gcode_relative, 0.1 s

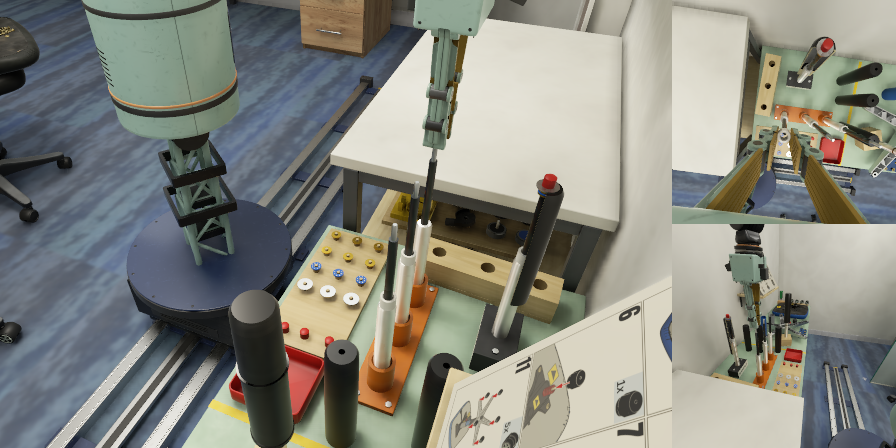R 250 -665 398, 0 0 -100, -78 -63 0, 23. Base. Camera -213 -1197 799, 36 67 -65, 88 -48 0

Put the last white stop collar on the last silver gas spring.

G91 G1 X-0.1 Y0.3 Z-6.5 A0.0 B0.0 C0.0 S15.3
